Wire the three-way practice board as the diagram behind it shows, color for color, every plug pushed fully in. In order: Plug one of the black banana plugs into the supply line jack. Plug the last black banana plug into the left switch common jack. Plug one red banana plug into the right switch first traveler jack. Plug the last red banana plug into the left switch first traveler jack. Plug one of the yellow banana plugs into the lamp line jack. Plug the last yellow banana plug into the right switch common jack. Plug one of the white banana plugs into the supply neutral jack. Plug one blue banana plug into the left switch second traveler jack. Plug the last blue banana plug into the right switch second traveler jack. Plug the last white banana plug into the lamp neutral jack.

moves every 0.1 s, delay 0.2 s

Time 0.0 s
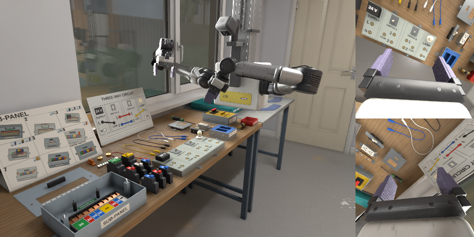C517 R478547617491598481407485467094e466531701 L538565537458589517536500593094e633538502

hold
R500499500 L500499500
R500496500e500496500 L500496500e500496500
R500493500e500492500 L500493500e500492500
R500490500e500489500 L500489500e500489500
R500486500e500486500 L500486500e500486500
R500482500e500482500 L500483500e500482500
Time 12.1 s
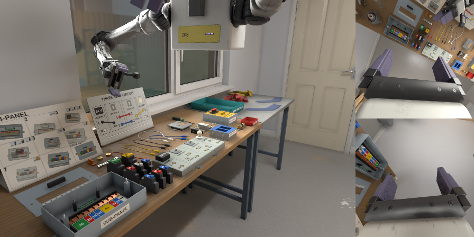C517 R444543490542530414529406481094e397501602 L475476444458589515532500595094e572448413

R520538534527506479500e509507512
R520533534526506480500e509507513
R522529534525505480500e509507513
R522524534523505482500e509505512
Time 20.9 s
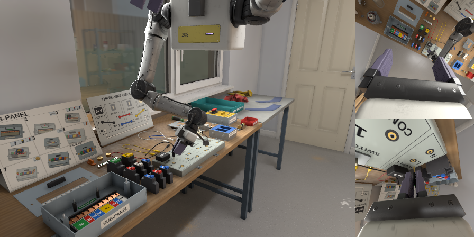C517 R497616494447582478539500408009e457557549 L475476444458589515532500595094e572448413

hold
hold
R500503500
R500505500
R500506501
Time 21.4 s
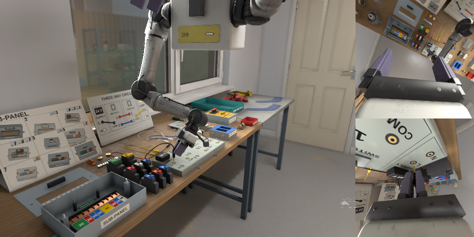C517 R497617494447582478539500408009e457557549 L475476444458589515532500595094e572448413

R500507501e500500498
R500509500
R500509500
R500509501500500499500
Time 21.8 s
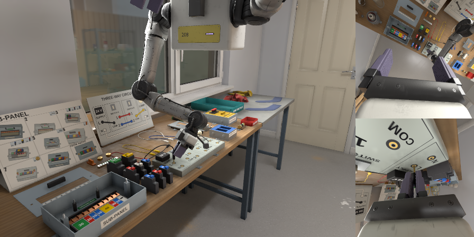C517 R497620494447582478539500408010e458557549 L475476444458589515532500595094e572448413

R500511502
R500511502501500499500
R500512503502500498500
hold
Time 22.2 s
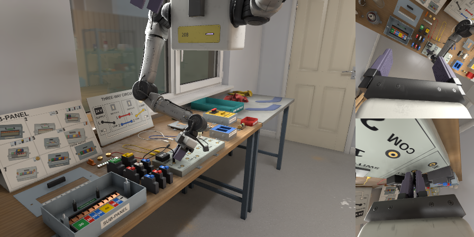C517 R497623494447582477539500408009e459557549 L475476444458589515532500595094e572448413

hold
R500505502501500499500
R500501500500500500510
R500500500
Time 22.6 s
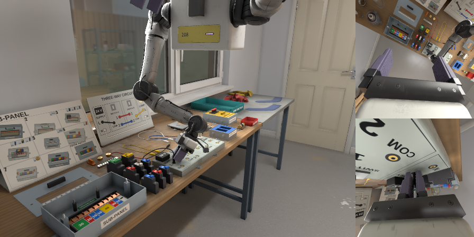C517 R497624494447582478539500408009e459557549 L475476444458589515532500595094e572448413

hold
hold
hold
hold
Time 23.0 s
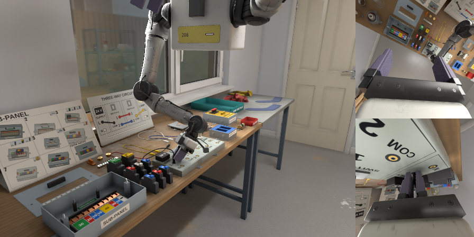C517 R497624494447582477539500408016e459558549 L475476444458589515532500595094e572448413

R500499500500500500512
R502497501
R505493502
R509486504501499498500e497499499
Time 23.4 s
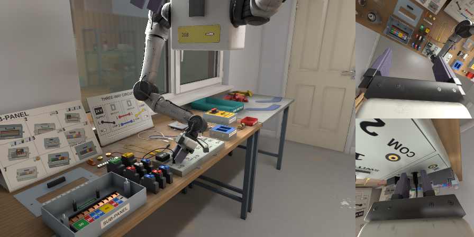C517 R497623494447582478539500408031e459557549 L475476444458589515532500595094e572448413

R511478505502498496500e493498500
R507472504503496493500e487497503
R504470505505494490500e480495504
R499471506506493487500
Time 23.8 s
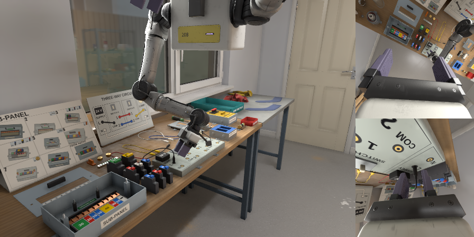C517 R501614496453586478542500409031e456557550 L475476444458589515532500595094e572448413

R497473508508492486500
R493476512509492486500
R491478514509492486500
R488482518509492486500e469488514
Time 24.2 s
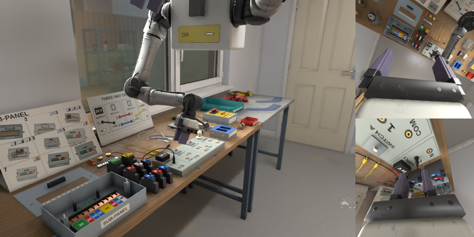C517 R500602500474595484552500415031e445554554 L475476444458589515532500595094e572448413

R487486521509491486500e469487515
R486490524510491487500e471487518
R486492526511492487500e473486520
R487496527511492487500e475486520
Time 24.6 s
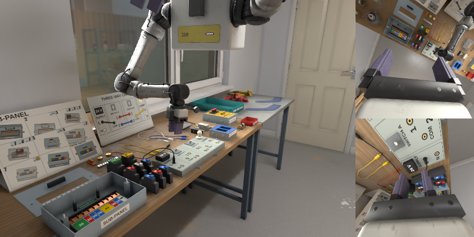C517 R494595509495600496563500423031e432548561 L475476444458589515532500595094e572448413

R487499528512492487500
R488503529512492488500
R489506529512492489500
R491509529513492489500
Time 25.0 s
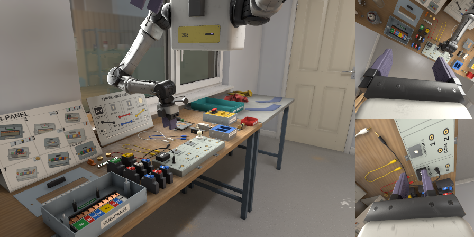C517 R488595521514598514572500431031e422542569 L475476444458589515532500595094e572448413

R492511528513492489500
R494515527513492489500
R496518526514491490500
R497520523514491491500
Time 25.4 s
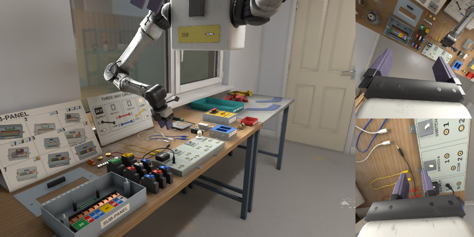C517 R485600533527590535580500441031e418539575 L475476444458589515532500595094e572448413

R498522520514492491500
R499524517514492491500
R500525514514492492500
R500526510514492493500
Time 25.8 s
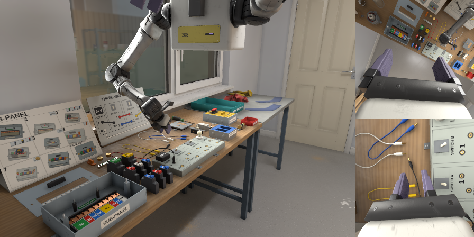C517 R484609543532575557587499451031e420541573 L475476444458589515532500595094e572448413

R500524507513492494500
R500518503510494495500
R500511502506496497500
R499505501503498499500
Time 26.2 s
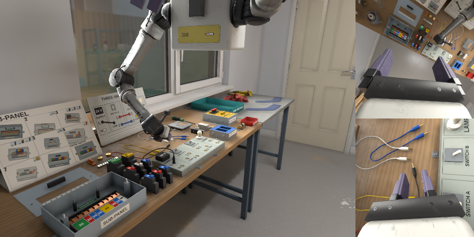C517 R484619546532560574592499461031e428546566 L475476444458589515532500595094e572448414

R500501500
hold
hold
R501505505500499501490
R502511511
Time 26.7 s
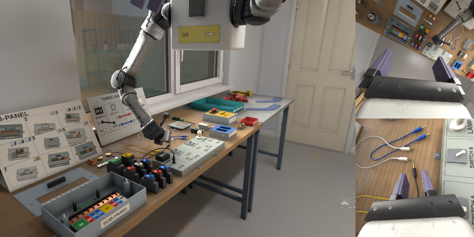C517 R484620546531557576593499463031e429547565 L475476444458589515532500595094e572448413

R504516516500498500500
R504519516500498500500
R503518512500498501500e507504499
R501514507e505502497
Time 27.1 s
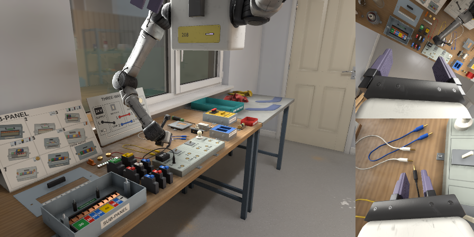C517 R485626551529557577594500465022e432549566 L475476444458589515532500595094e572448413

R500509502
R501505500
hold
R500502500500500500479
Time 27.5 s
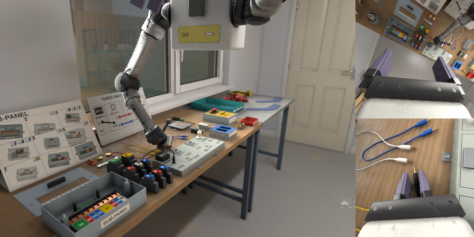C517 R485631554527557577594501466021e434550565 L475476444458589515532500595094e572448413

hold
hold
hold
hold
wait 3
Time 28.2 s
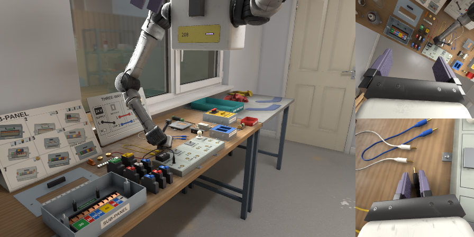C517 R486631554528557577594500466017e434550565 L475476444458589515532500595094e572448413

hold
hold
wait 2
R498495500498501501500
R498487500495502502500
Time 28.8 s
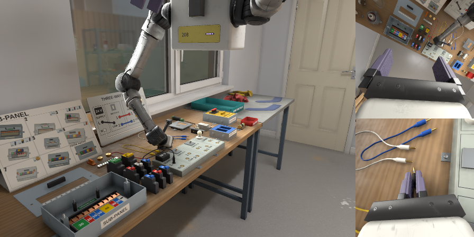C517 R486631553528557577594500466010e434550565 L475476444458589515532500595094e572448413

R500476497492504504500
R501469495489506505500
R501467492486507506500
R502468490485507507500
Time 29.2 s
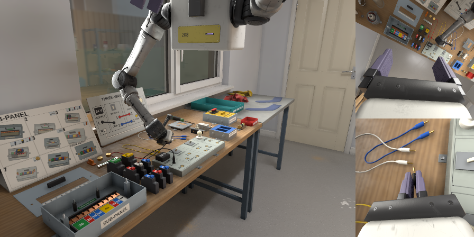C517 R486622552529567568592501461010e426546571 L475476444458589515532500595094e572448413

R504469487484507508500
R504470485484507508500
R505472482485508508500
R507474479485508509500
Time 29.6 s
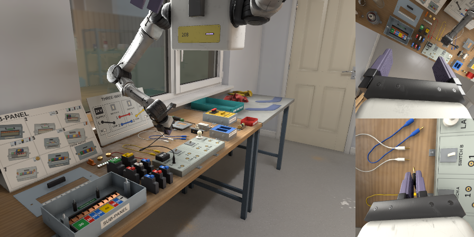C517 R487608547526585547587500451010e420540578 L475476444458589515532500595094e572448413

R510477477485507510500
R512481474486507510500
R514485472486507510500e512511485
R516489471486507511500e517514482
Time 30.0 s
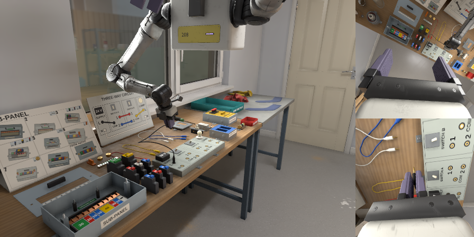C517 R491598537517596524581500441010e421541577 L475476444458589515532500595094e572448413

R518494470486507511500e523517481
R520498470486507512500e527518480
R519502471487508512500e529517479
R519505472487508512500
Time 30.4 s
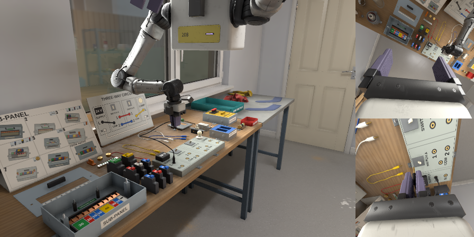C517 R499594524502600502574500433010e430548569 L475476444458589515532500595094e572448413

R519510474488507513500
R519514476488507513500
R517519479488507513500
R513523482488507514500e530509485
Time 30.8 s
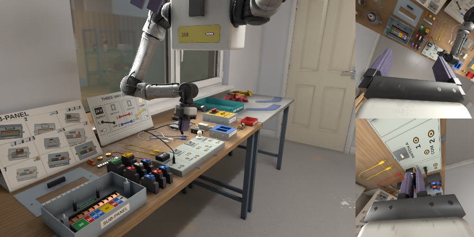C517 R507599512482597484566500424010e445555561 L475476444458589515532500595094e572448413

R509526486489507514500e528507487
R506528490490506513500e527506492
R503527495492505511500e523505497
R501523498494504508500e518503498
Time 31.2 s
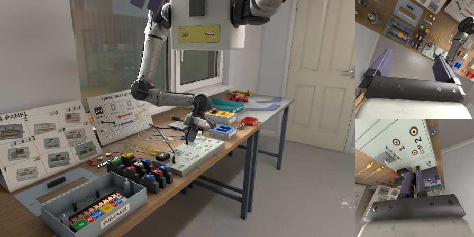C517 R512610506460587471557499418010e458558556 L475476444458589515532500595094e572448413

R500515499497502504500
R500509500499501502500
hold
hold
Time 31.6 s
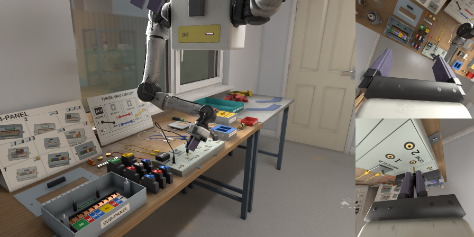C517 R512617505452582468554499416010e463559555 L475476444458589515532500595094e572448413

hold
hold
hold
hold
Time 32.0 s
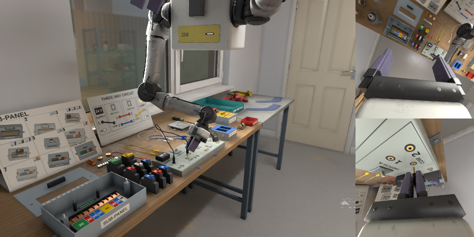C517 R512617505452582468554499416010e463559555 L475476444458589515532500595094e572448413

hold
hold
R500502499502500498500
R500504499503500496500
R500506500
